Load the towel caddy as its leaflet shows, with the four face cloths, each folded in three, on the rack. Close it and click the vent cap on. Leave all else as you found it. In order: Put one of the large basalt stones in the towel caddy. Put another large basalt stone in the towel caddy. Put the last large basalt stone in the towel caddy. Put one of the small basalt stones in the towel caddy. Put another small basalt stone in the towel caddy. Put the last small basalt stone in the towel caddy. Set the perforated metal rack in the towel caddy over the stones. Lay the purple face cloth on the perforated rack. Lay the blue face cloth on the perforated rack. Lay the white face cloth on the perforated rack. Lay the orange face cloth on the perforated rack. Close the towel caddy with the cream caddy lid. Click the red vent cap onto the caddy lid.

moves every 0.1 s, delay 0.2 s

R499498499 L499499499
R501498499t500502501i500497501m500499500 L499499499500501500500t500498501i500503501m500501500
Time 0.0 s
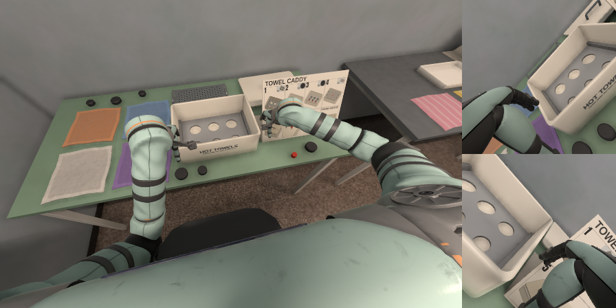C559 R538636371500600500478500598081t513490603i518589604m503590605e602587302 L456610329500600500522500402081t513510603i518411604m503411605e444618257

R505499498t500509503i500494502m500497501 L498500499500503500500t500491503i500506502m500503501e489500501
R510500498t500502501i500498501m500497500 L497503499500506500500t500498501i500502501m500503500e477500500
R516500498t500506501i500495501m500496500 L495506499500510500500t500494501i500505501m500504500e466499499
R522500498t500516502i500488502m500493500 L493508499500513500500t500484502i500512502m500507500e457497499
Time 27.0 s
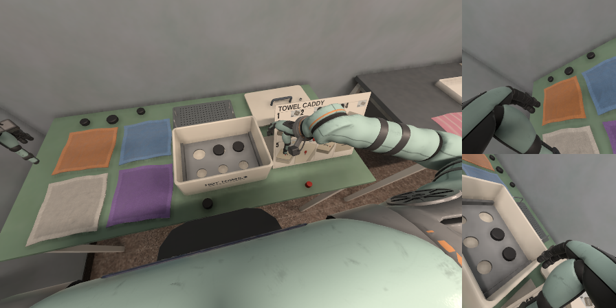C559 R539611334499600499453500588073t512497604i518582605m503582606e622568290 L366588311501600500570500429078t513506604i518415605m503415605e369574227

L494497497
L499498499500499501500
L501498499
hold
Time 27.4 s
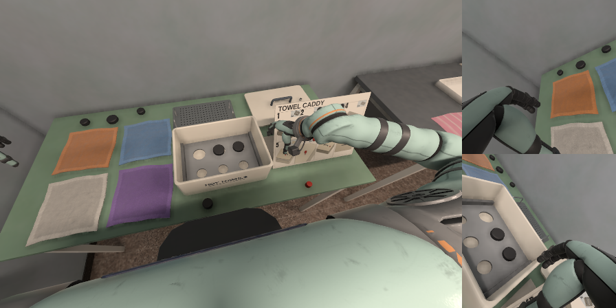C559 R539611334499600499453500588073t512497604i518582605m503582606e622568290 L360587309501600500574499433078t513506604i518415605m503415605e369573225

hold
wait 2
L502498499
hold
hold
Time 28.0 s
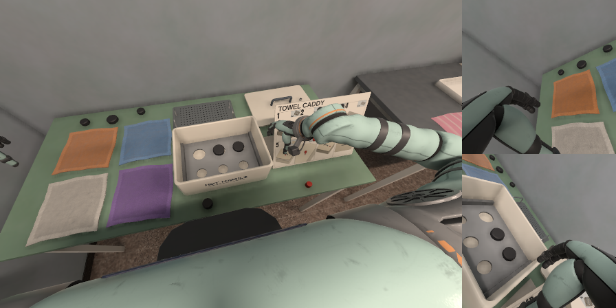C559 R539611334499600499453500588073t512497604i518582605m503582606e622568290 L360587309500600500574500433078t513506604i518415605m503415605e369573225

hold
B499501498
B497506491
B494512481
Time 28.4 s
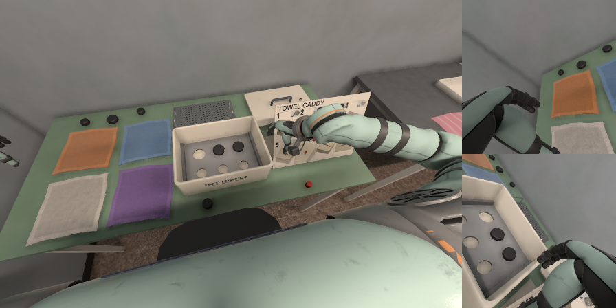C559 R539611334499600499453500588073t512497604i518582605m503582606e621568289 L360587308500600500574500433078t513506604i518415605m503415605e369573225

B491518471
R497497496501500499500 B487524462
R497497497 B484529454
B483534446
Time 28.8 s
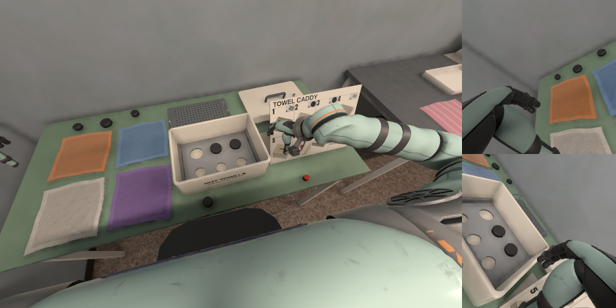C559 R539611333499600499453500588073t512497604i518582605m503582606e620568288 L360586308500600500574500433078t513506604i518415605m503415605e368573224

B481539439
B479542433
B478545428
B477548425
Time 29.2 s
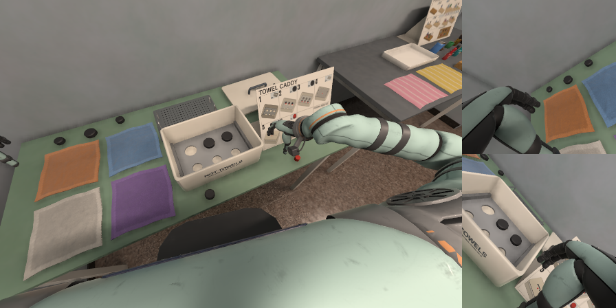C559 R539611334500600500453500588073t512497604i518582605m503582606e621568290 L360586309500600500574500433078t513506604i518415605m503415605e368573225

B476549423
B476550422
B476549423
B477548424
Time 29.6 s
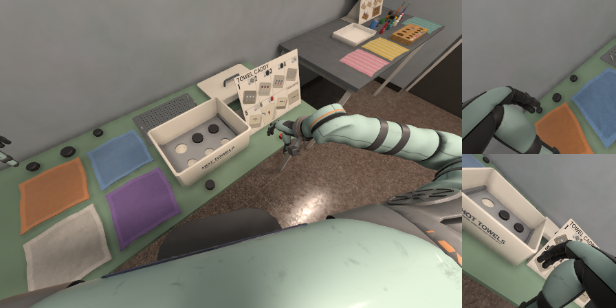C559 R539611334500600500453500588073t512497604i518582605m503582606e621568290 L360586309500600500574500433078t513506604i518415605m503415605e369573226

B478546427
B479544431
B480540437
B482536444
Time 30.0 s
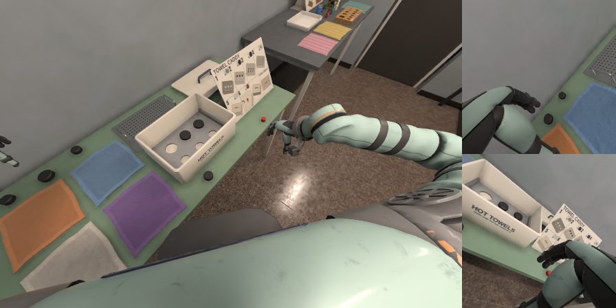C559 R540611334500600500453500588073t512497604i518582605m503582606e622568290 L360587309500600500574500433078t513506604i518415605m503415605e369573226

B484531451
B487525459
B490520468
B492514477
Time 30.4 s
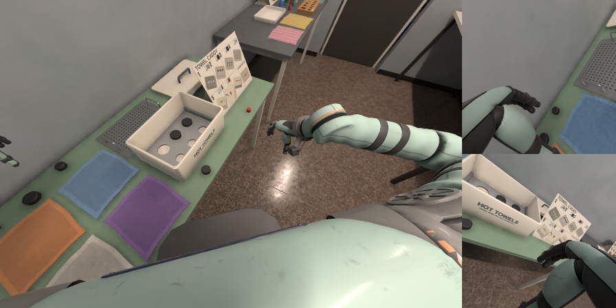C558 R540611334500600500453500588073t512497604i518582605m503582606e622568291 L361587309500600500574500433078t513506604i518415605m503415605e370573227

B495508487
hold
hold
hold
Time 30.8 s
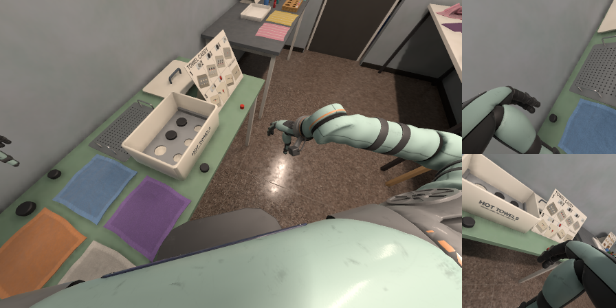C559 R540611334500600500453500588073t512497604i518582605m503582606e622568290 L361587309500600500574500433078t513506604i518415605m503415605e370573226

hold
hold
hold
R500499498 L500499498
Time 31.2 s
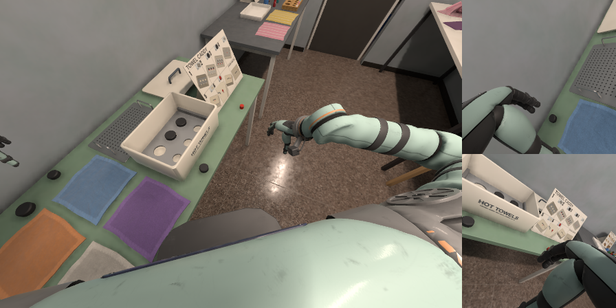C559 R539611334500600500453500588073t512497604i518582605m503582606e621568289 L360587308500600500574500433078t513506604i518415605m503415605e369573225

R501503499e500502501 L501502499e497494496
R501508500e501505502 L501508500e494490493
R501513500e501510503 L501513500e494493493
R501517499e501514503 L500516499e495498494
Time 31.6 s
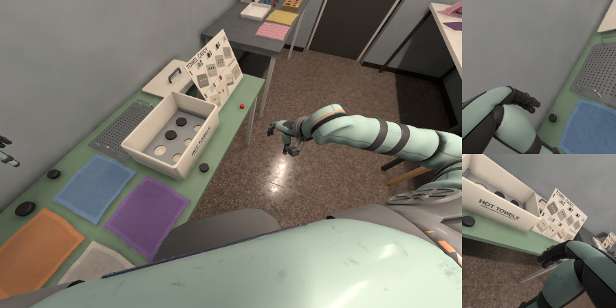C559 R540612334500600500453500588073t512497604i518582605m503582606e622568290 L360587308500600500574500433078t513506604i518415605m503415605e368569224

R500521499e500521502 L500520499e496502494
R500523499e498534498 L500523499500500500500e497504495
R501526500499500500500e498537497 L500523499e497507497
R501525500498500500500e498530501 L501520499e498509498
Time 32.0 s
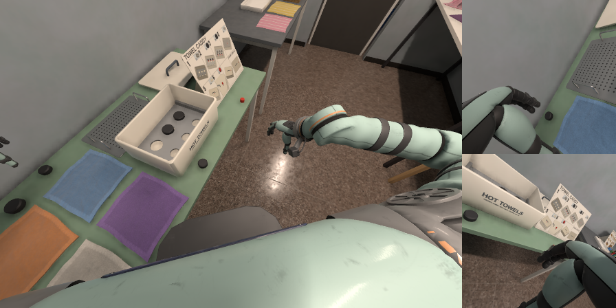C560 R540612331500600500453500588073t512497604i518582605m503582606e622569287 L361588306500600499574500433078t513506604i518415605m503415605e367561218

R501526500498500499500e499525503 L501519500e498510499
R500524500e499522504 L501519499e499511499
R500524500498500500500e499522503 L500518499e499511499
R500524500498500500500e499521504 L500517499e499512500
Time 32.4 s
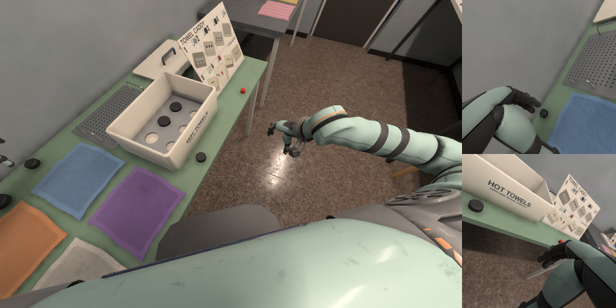C562 R541615328501600497453503588073t512497604i518582605m503582606e622571284 L362588302500600499574500433078t513506604i518415605m503415605e366555214

R500525500498500500500e499522504 L501518499e499513500
R501527500498500499500e499524504 L501520499e499515501
R501528500498500499500e499524504 L501519499e499517501
R500526500498500500500e499523505 L501518499499500500500e499518501
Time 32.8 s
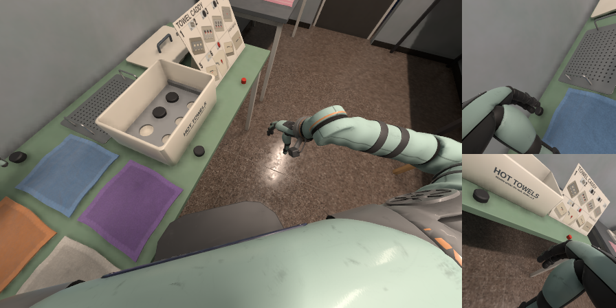C563 R542617324502600493454507588073t512497604i518582605m503582606e623571282 L363587299500600499574500433078t513506604i518415605m503415605e367551210

R500528500497500500500e499524505 L500519499e499519501
R501529500497500499500e498525505 L500519499e500520501
R501527499497500499500e499523505 L501517499e500520500
R500527499497500500500e499523506 L501518499e500521500
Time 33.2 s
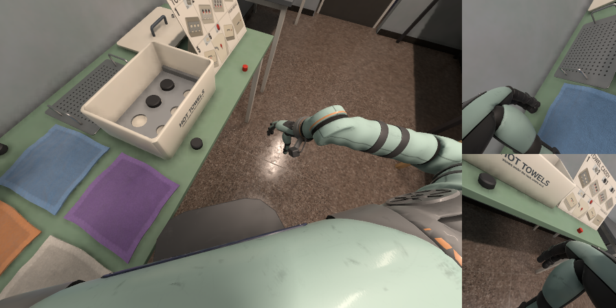C566 R543620319502599489454511588073t512497604i518582605m503582606e624572279 L364586294500600499574499433078t513506604i518415605m503415605e368550205

R500531500497500499500e498526506 L501520499e500523500
R501529500497500499500e498525506 L501518499e500522500
R500527499497500500500e499523506 L500516499501500500500e500522500
R500525499498500500500e500522507 L500514499e500523500
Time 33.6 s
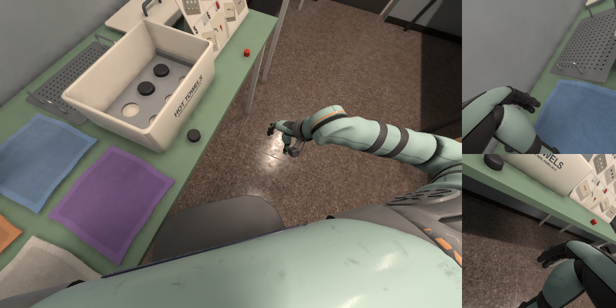C569 R545622313504599484454516587073t512497604i518582605m503582606e624571275 L365584288500600499574499432078t513506604i518415605m503415605e369549199

R501519499498500499500e500518507 L501510498e500519501
R501511499e500511504 L501505498
L501499498
hold
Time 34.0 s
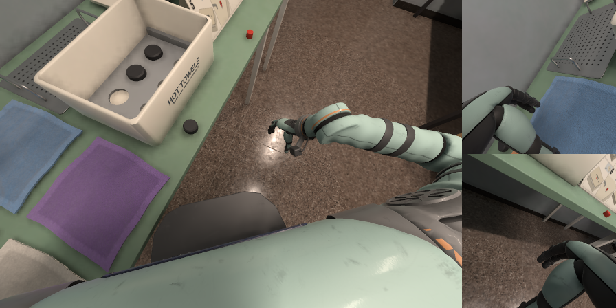C571 R546621308504598481454519587073t512497604i518582605m503582606e626569272 L367579283500600500574500432078t513506604i518415605m503415605e371548194

hold
L500501500500500500500
hold
hold
